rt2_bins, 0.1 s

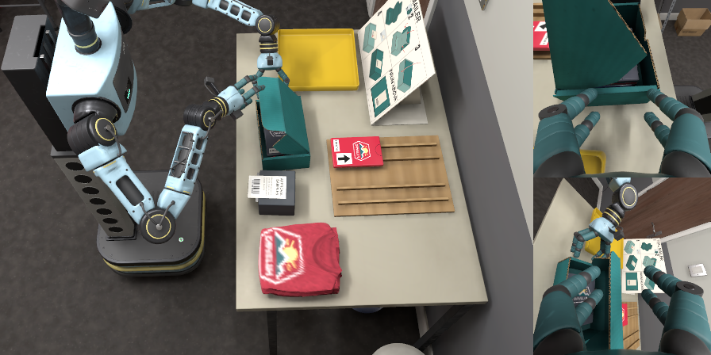R 464 1 1059, 61 69 -39, 54 1 84, 56, tips 19 -36 131, 19 36 131, -19 36 131, -19 -36 131. L 526 129 876, 2 -71 -70, -100 -1 -2, 64, tips 19 40 131, 19 -40 131, -19 -40 131, -19 40 131. Base. Camera 505 -997 2328, 0 48 -87, 100 -3 -2

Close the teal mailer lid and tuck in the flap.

0 134 131 130 126 143 127 126 128 128 128 128 128 128 128 128 128 128 128 128 128 128 128 128 128 128 117 128 128 128 128 128 128 128 128 128 128 128 128 128 128 128
